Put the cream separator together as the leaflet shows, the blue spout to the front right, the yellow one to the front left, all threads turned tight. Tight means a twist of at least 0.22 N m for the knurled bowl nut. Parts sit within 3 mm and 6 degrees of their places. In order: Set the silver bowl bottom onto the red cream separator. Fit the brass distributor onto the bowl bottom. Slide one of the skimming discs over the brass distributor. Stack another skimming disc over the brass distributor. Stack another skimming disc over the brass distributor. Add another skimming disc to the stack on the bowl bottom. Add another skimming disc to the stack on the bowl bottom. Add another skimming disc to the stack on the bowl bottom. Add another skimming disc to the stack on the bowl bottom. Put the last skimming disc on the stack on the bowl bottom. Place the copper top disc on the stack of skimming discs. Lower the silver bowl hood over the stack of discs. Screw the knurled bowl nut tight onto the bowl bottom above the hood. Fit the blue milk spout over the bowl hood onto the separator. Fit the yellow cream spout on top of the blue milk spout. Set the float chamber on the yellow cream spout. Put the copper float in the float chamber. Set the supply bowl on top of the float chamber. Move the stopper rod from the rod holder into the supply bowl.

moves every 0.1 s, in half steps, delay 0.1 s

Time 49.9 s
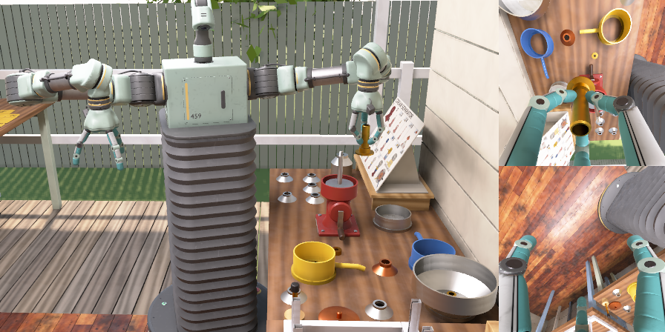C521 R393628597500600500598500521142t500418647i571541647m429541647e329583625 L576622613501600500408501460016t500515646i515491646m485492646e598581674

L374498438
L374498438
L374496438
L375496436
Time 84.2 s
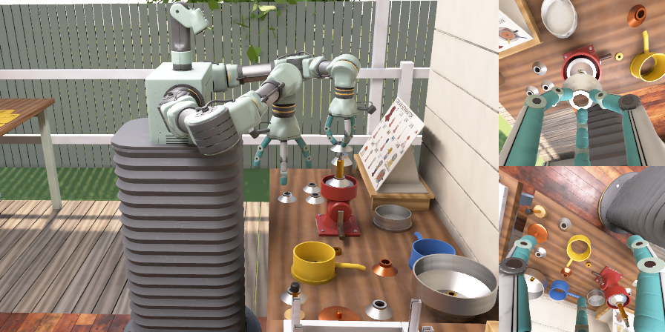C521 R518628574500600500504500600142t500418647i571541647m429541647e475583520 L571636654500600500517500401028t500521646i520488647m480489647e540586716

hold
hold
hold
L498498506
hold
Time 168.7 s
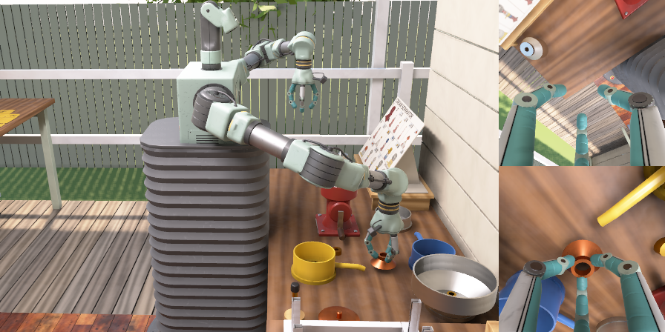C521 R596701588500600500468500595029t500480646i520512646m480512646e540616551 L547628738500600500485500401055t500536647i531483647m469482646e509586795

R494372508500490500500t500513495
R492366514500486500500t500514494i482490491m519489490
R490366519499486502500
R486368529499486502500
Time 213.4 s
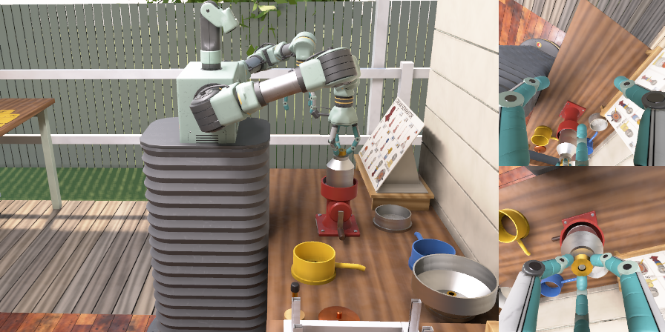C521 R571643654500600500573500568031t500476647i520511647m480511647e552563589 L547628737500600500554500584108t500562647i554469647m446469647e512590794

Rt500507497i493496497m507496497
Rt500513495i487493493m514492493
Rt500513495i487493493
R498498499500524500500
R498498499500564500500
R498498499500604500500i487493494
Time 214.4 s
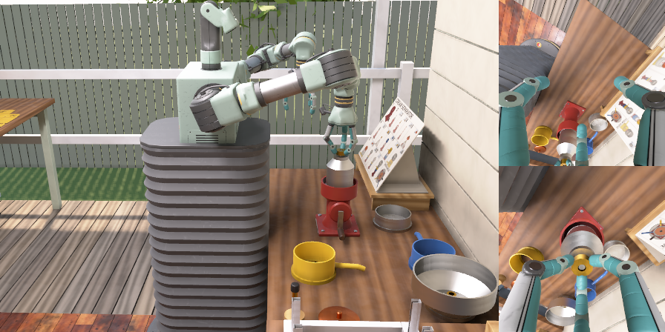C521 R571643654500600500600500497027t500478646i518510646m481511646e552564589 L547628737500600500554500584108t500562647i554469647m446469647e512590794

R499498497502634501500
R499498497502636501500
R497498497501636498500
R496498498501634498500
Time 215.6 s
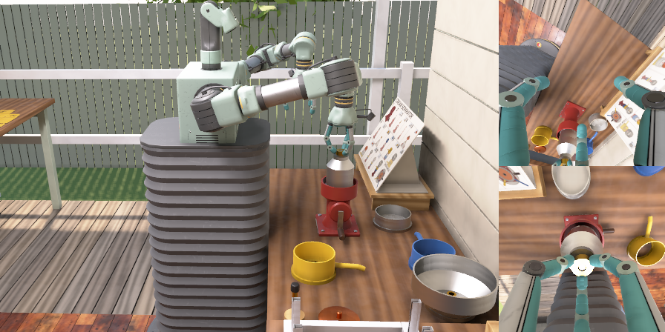C521 R571643654500600500427500431027t500478646i519511646m481511646e554570587 L547628737500600500554500584108t500562647i554469647m446469647e512590794

R496498498500636500500
R496498498500634500500
R496498498500634500500
R496498498500634500500
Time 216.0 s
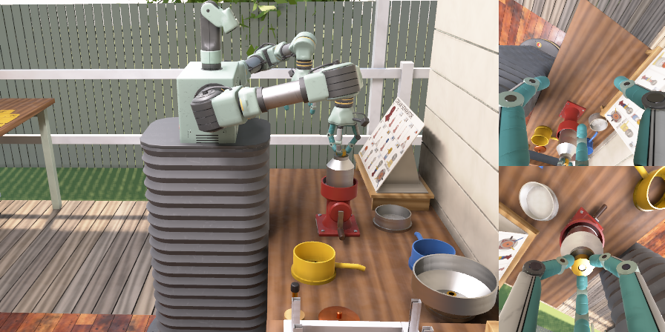C521 R571643654500600500400500504027t500478646i519511646m481511646e555573586 L548628737500600500554500584108t500562647i554469647m446469647e512590794

R496498498500636500500i486493493m514493493
R496498498500636500500i487494494m513494494
R496498498501636498500
R496498498501634498500
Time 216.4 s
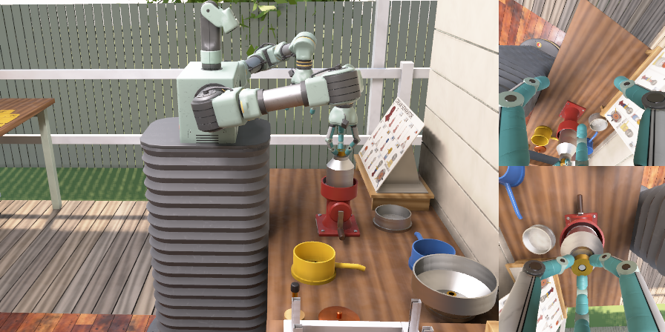C521 R571643654500600500432500574027t500478646i519511646m482511646e555576586 L548628737500600500554500584108t500562647i554469647m446469647e512590794

R496498498500634500500t500512495i485493493m515492493
R496498498502634501500t500511496i487494494m513493494
R498498499500634500500t500512495i485493493m515492493
R498498499500612500500t500511495i486493493m514493493
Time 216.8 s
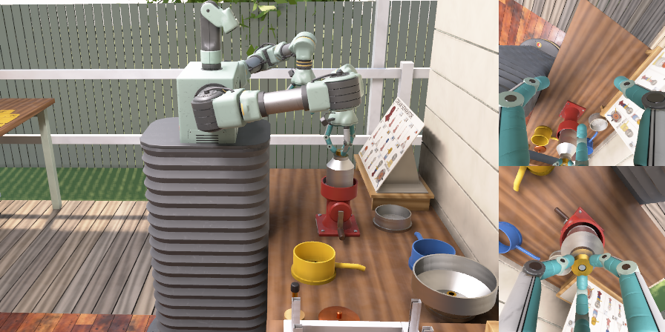C521 R571643654500600500504500600027t500478646i519511646m482511646e556580585 L547628737500600500554500584108t500562647i554469647m446469647e512590794

R498496499500570500500t500513494i484492492m516492492
Rt500511495i486493493m514493493
Rt500510496i486494494m513493494
hold
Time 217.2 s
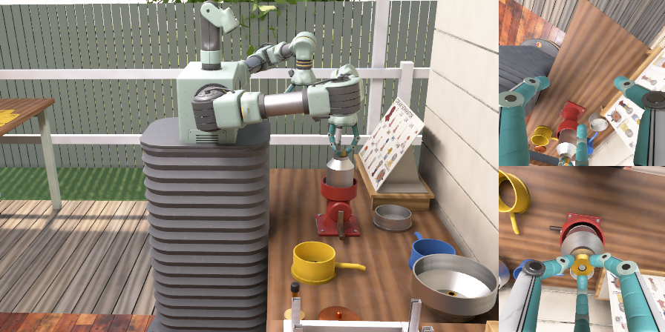C521 R571643654500600500543500590027t500478646i519511646m482511646e556582585 L547628737500600500554500584108t500562647i554469647m446469647e512590794

hold
R496498498501498498500t500505498i493497497m507497497
R496498498501494498500t500500499i500499500m501500500
R496498498500486500500t500499500i501501500m499501500
R498498499500472500500t500498500i502501500m498502500
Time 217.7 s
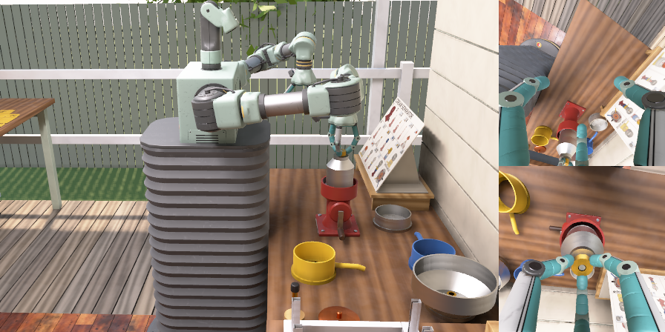C521 R571643654501600500542500591029t500477646i519511646m481511646e556582585 L547628737500600500554500584108t500562647i554469647m446469647e512590794

R498498499500438500500t500497500i503502500m497502500
R498498499500400500500t500494500i505503500m496503500
R497498497500372500500m496502500
R497496497500362500500
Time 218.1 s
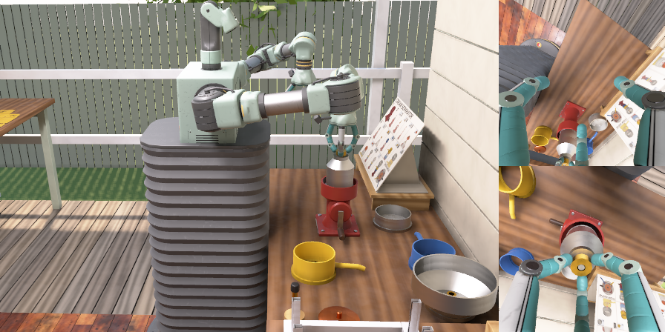C521 R571644654500600500503500600038t500472646i523513646m477514646e556579585 L547628737500600500554500584108t500562647i554469647m446469647e512590794

R497496497500360500500
R498496499500358500500
R498498499500358500500m499500500
R498498499500358500500
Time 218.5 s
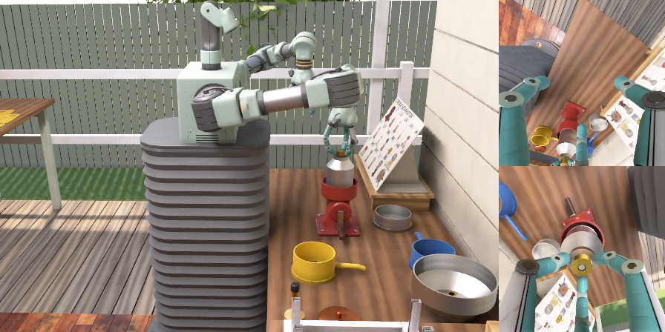C521 R571643654500600500429500570042t500470646i525515647m475515646e555575586 L547628737500600500554500584108t500562647i554469647m446469647e512590794

R497498497500358500500
R497498497500358500500
R497498497500358500500
R497496497500360500500
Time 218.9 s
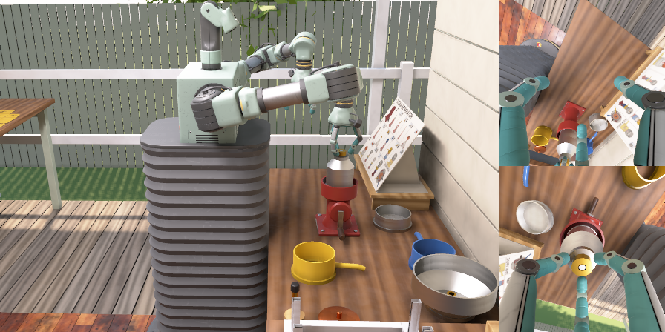C521 R571644654500600500400500495043t500470646i525515647m474515646e554572587 L547628737500600500554500584108t500562647i554469647m446469647e512590794

R496498498500360500500
R498498499501358498500
R498498499501358498500
R497496497500358500500
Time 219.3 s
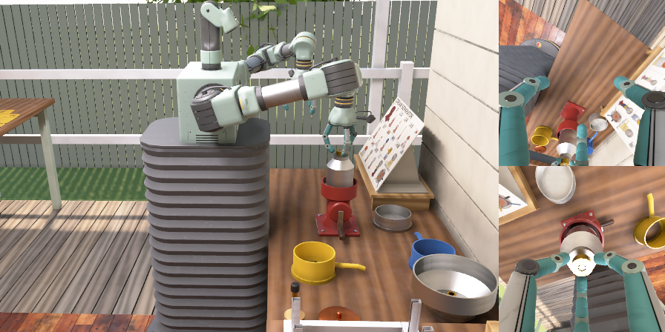C521 R571643654500600500436500423043t500470646i525515647m474515646e554569587 L547628737500600500554500584108t500562647i554469647m446469647e512590794

R497496497500358500500
R496496498500358500500
R498498499500358500500
R498498499500358500500
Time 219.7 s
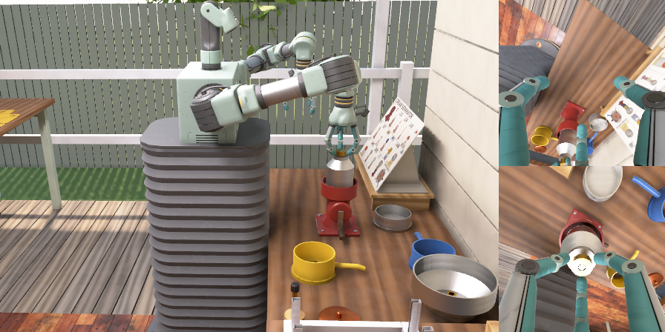C521 R571643654500600500514500401043t500470646i525515647m474515646e553567588 L547628737500600500554500584108t500562647i554469647m446469647e512590794

R499498497500358500500
R499498497500358500500
R497498497500360500500
R496498498500360500500
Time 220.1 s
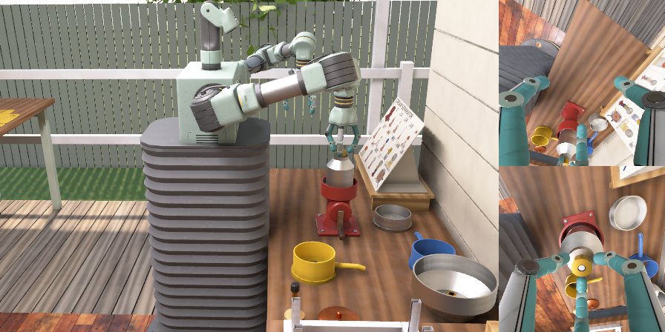C521 R571643654500600500582500443043t500470646i525515647m474515646e553565588 L547628737500600500554500584108t500562647i554469647m446469647e512590794

R496496498500358500500
R498498499500358500500
R499498497500358500500
R497498497500366500500
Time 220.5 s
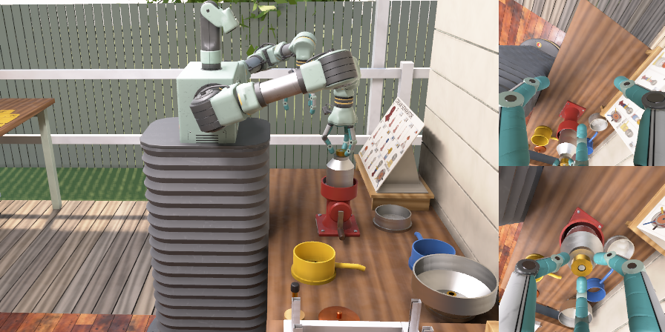C521 R571643654500600500597500522043t500470646i525515647m474515646e552564589 L547628737500600500554500584108t500562647i554469647m446469647e512590794

R497498497500404500500
hold
hold
hold
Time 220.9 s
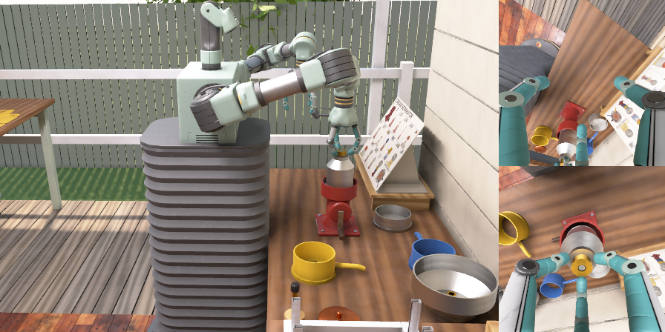C521 R571644654500600500573500568043t500470646i525515647m474515646e552563589 L547628737500600500554500584108t500562647i554469647m446469647e512590794

hold
Rt500504500i497498500m503498500
Rt500505500i496497500m504498500
Rm504498500
Rt500505500i496498500m504498500
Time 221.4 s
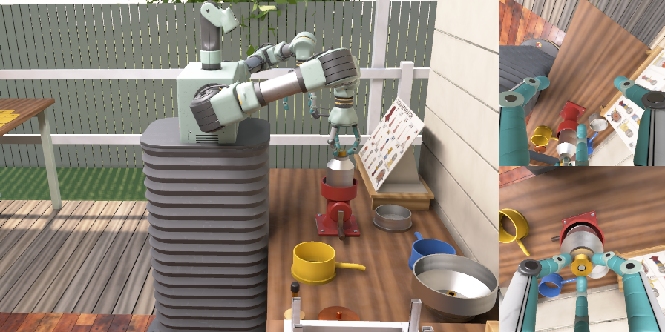C521 R571644654500600500573500568035t500475646i522512647m477513646e552563589 L547628737500600500554500584108t500562647i554469647m446469647e512590794

Rt500505500i496498500m504498500
Ri496498500m504498500
Rt500499500i500500499m504498500
Rt500504498i495497498m504497498
Rt500510496i488493494m511493494
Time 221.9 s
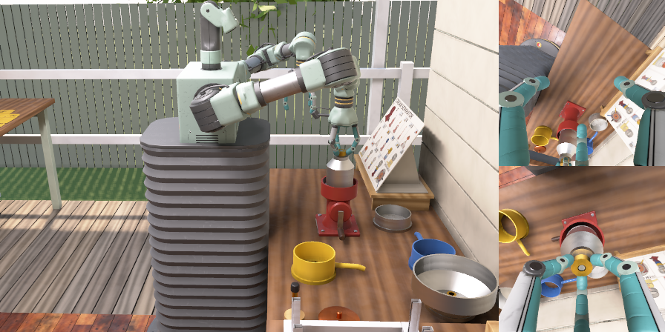C521 R571644654500600500573500568029t500477646i520512647m481511647e552563589 L547628737500600500554500584108t500562647i554469647m446469647e512590794

Rt500512495i485491493m513492493
R496496498500506500500
R496496498500542500500i487492494m512493494
R496496498500586500500
R496496498501618498500
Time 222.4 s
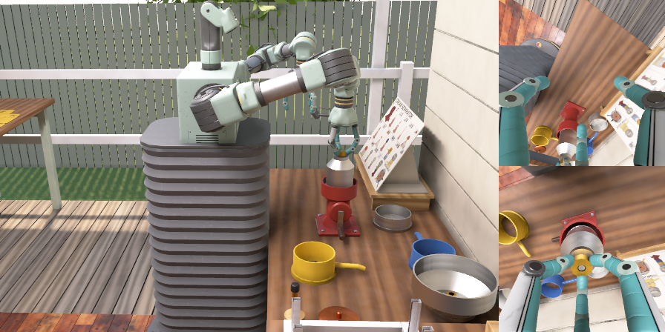C521 R571644654500600500581500559027t500479646i519511646m482511646e552564589 L548628737500600500554500584108t500562647i554469647m446469647e512590794

R496496498501630498500
R496496498500634500500
R498496499500634500500
R498496499500636500500
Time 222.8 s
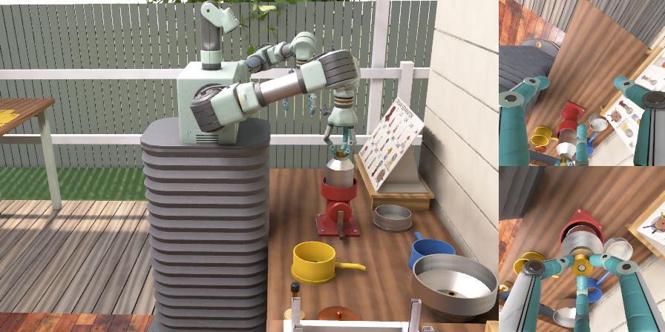C521 R571644654500600500599500488027t500479646i519511646m482511646e552565589 L548628737500600500554500584108t500562647i554469647m446469647e512590794

R496496498501634498500
R497496497501636498500
R497496497501634498500
R498496499500634500500m511491494
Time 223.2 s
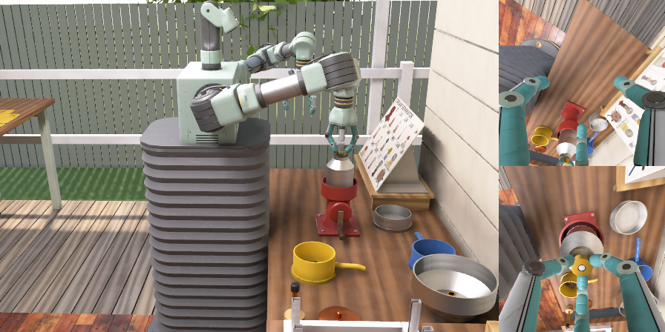C521 R571644654500600500561500421027t500479646i519511646m482512646e553566588 L547628737500600500554500584108t500562647i554469647m446469647e512590794

R498496499500634500500
R498496499502636501500
R498496499501636498500
R496496498501634498500
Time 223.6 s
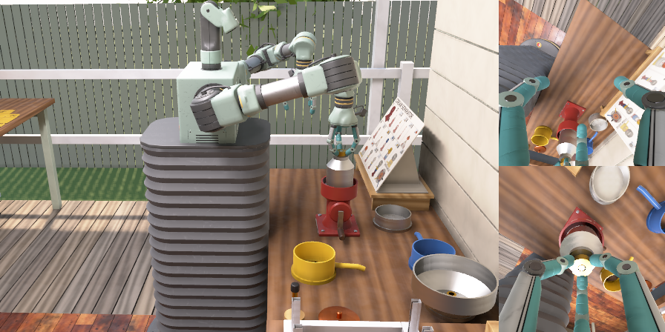C521 R571644654500600500487500401027t500479646i519511646m482511646e553568587 L547628737500600500554500584108t500562647i554469647m446469647e512590794

R496496498501634498500
R496496498500634500500
R499496497500636500500
R499496497500636500500
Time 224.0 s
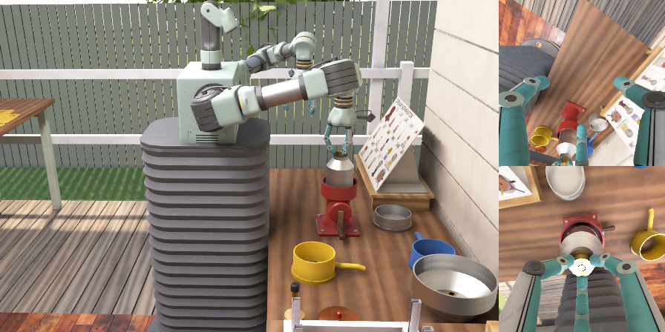C521 R571644654500600500421500439027t500479646i519511646m482511646e554571587 L547628737500600500554500584108t500562647i554469647m446469647e512590794

R499496497501636498500
R499496497501634498500
R497496497500634500500
R499496497502634501500
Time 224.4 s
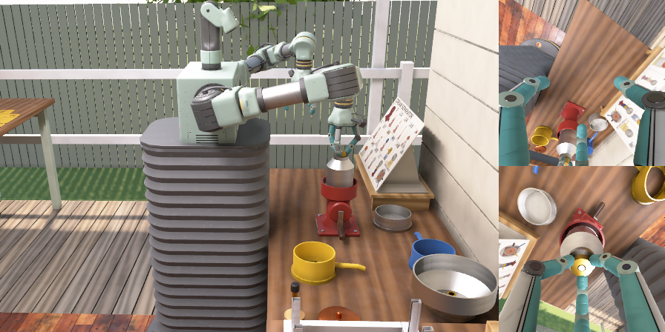C521 R571644654500600500401500513027t500479646i519511646m482511646e555573586 L547628737500600500554500584108t500562647i554469647m446469647e512590794

R499496497502636501500
R497496497501636498500e503512499
R497496497500634500500i486491493m512490493
R496496498500634500500t500513495i484490492m513489492
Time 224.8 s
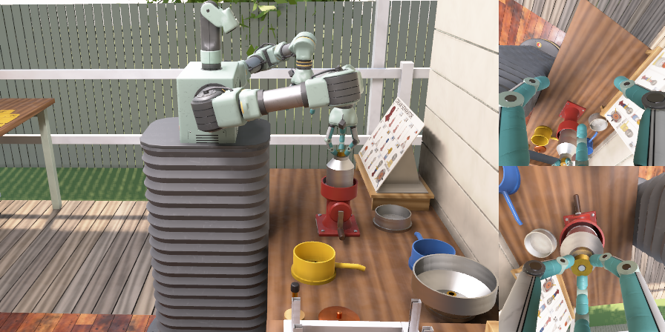C521 R571644654500600500440500580027t500479646i519511646m482511646e555576585 L547628737500600500554500584108t500562647i554469647m446469647e512590794

R498496499500634500500t500511495i486492493m512490493
R498496499500636500500t500510496i487492494m510490494
R497496497500628500500
R497496497501592498500t500511495i486492493m511490493
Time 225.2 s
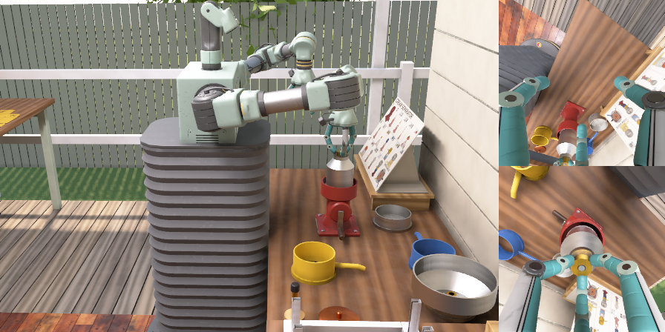C521 R571644654500600500514500599027t500478646i519511646m482511646e556580585 L547628737500600500554500584108t500562647i554469647m446469647e512590794

Rt500511496i487492494m511491494
hold
hold
R497496497500500500500
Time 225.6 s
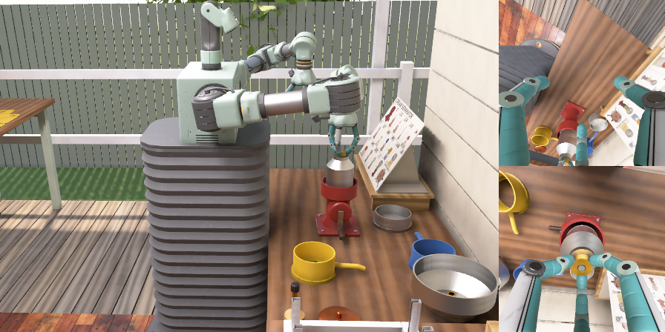C521 R571644654500600500543500590027t500479646i519511646m481511646e556581585 L547628737500600500554500584108t500562647i554469647m446469647e512590794

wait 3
R497494497
hold
hold
R497494497500498500500t500505498i493496497m505495497
R497496497500496500500t500500499i499500500m501500500
R497496497500488500500t500498500i501501500m499501500
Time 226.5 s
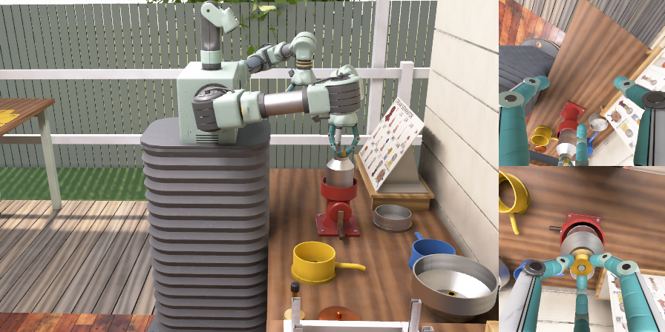C521 R571644654500600500542500591029t500478647i520511647m481511646e556581585 L548628737500600500554500584108t500562647i554469647m446469647e512590794

R497496497500474500500t500497500i502501500m498501500
R497496497500440500500t500496500i503501499m497501499
R496496498500404500500t500494500i505502499m495502499
R498498499500380500500m495503500
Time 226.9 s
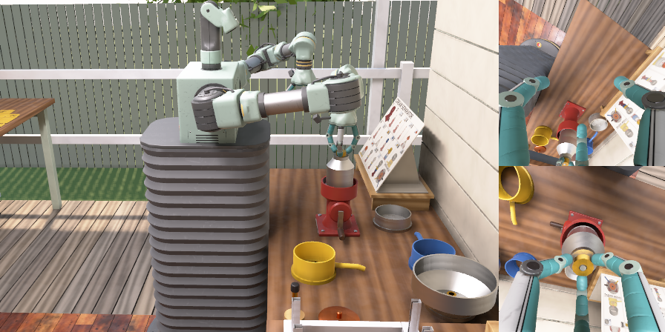C521 R571643653500600500514500599036t500473647i523513646m478513646e556579585 L547628737500600500554500584108t500562647i554469647m446469647e512590794

R498498499500370500500
R498498499500368500500m498501501
R496498498500366500500
R496498498500366500500
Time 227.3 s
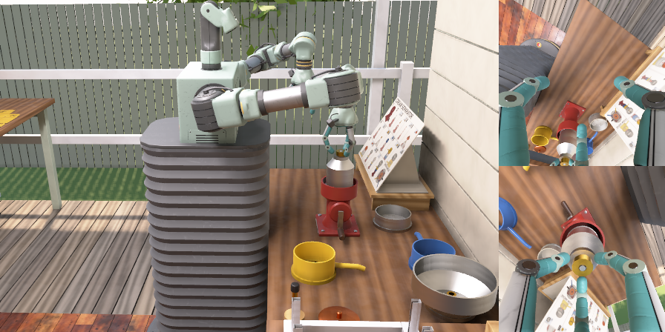C521 R571644654500600500442500581044t500471647i526515646m474515647e555575586 L547628737500600500554500584108t500562647i554469647m446469647e512590794

R497498497500366500500
R497496497500366500500
R496498498500366500500
R498496499500366500500
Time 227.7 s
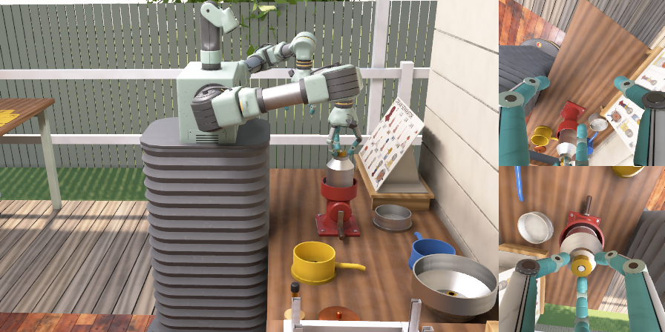C521 R571644653500600500401500516044t500471647i526515646m474515647e554572586 L547628737500600500554500584108t500562647i554469647m446469647e512590794

R498498499500368500500
R499498497500368500500
R497498497500368500500
R497498497500366500500
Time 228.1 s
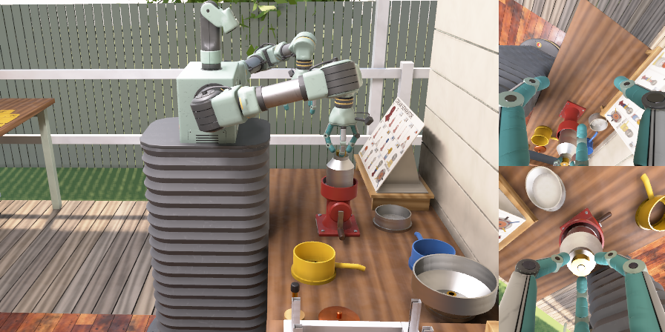C521 R571644654500600500418500442044t500471647i526515646m474515647e554569587 L547628737500600500554500584108t500562647i554469647m446469647e512590794

R496498498500366500500
R498496499500366500500
R496496498500366500500
R499496497500366500500
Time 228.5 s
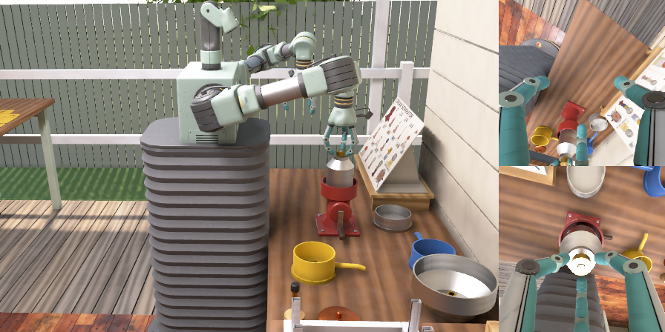C521 R571643654500600500483500401044t500471647i526515646m474515647e553567588 L547628737500600500554500584108t500562647i554469647m446469647e512590794

R496498498500366500500
R496498498500368500500
R497498497500368500500
R499498497500368500500
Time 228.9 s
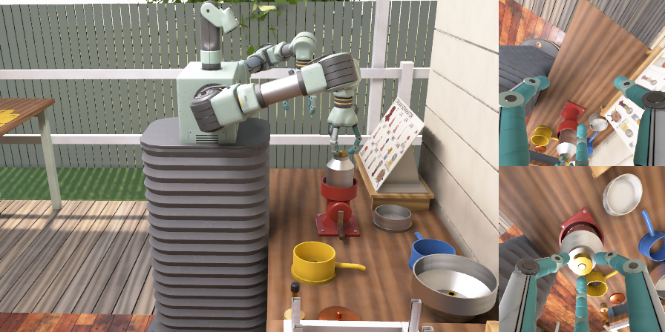C521 R571644654500600500557500418044t500471647i526515646m474515647e553565588 L547628737500600500554500584108t500562647i554469647m446469647e512590794

R499498497500366500500
R498498499500366500500
R496498498500366500500
R496498498500366500500
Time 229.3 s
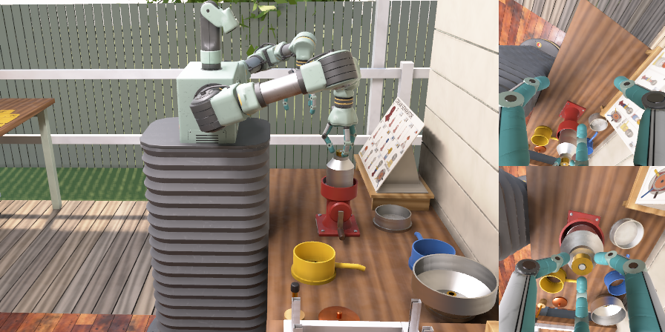C521 R571644654500600500598500482044t500471647i526515646m474515647e552564589 L547628737500600500554500584108t500562647i554469647m446469647e512590794

R497498497500374500500
R499496497500410500500
hold
R498496499500484500500
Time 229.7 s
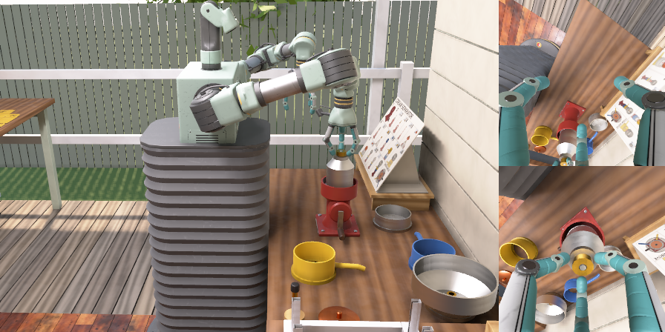C521 R571644654500600500592500539044t500471647i526515646m474515647e552563589 L547628737500600500554500584108t500562647i554469647m446469647e512590794

hold
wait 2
R497498497
Rt500504500i497498501m504498500
Rt500505500m505497500
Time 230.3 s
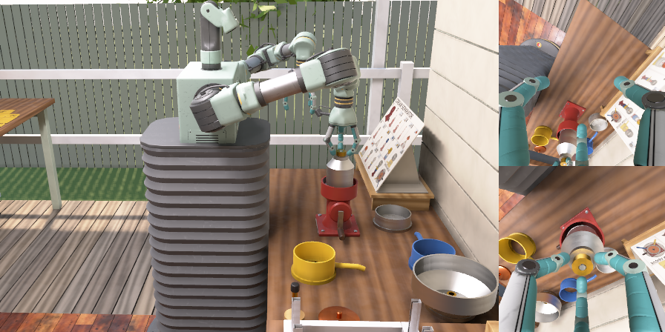C521 R571644654500600500591500541043t500471646i526515646m475515647e552563589 L547628737500600500554500584108t500562647i554469647m446469647e512590794

Ri496498500
Rt500505500i495497500m505497500
Rt500505500i495497500m505497500
Rt500505500m505497500
